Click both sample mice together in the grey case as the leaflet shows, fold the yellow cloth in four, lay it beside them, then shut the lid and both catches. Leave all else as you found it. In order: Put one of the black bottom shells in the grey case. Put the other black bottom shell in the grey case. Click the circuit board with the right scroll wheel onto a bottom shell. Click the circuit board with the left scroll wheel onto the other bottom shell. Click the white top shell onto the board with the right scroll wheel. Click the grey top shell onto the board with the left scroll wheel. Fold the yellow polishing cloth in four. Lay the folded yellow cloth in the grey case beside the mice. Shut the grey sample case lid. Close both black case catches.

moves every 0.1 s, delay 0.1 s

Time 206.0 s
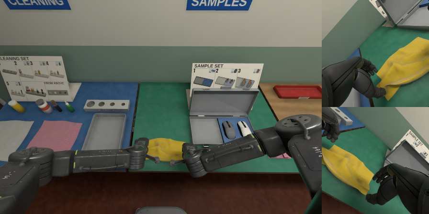C552 R528675315498600496505504600038t512514604i518564605m503565605r489565602l477567592e593588296 L483681322500600501500501400044t513489605i518433605m503432605r490432602l477430592e415606277 E500552

R491525510504494498500e481513502
R496515504 L500501499
R499507500501498500500 L500500499
R499501499
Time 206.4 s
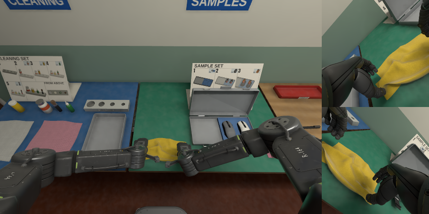C552 R525684319500600500499500600038t512514604i518564605m503565605r489565602l477567592e585593298 L482683323500600500502500400044t513489605i518433605m503432605r490432602l477430592e417607277 E500552

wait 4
L501499499
hold
hold
hold
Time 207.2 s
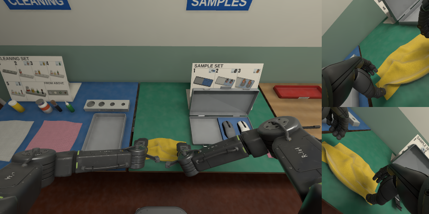C552 R525684319500600500498500600038t512514604i518564605m503565605r489565602l477567592e584593298 L482683323500600500502500400044t513489605i518433605m503432605r490432602l477430592e417607277 E500552

R501507499 L500506498
R502515498 L500513497
R502524498 L500521496
R502529497 L500525496
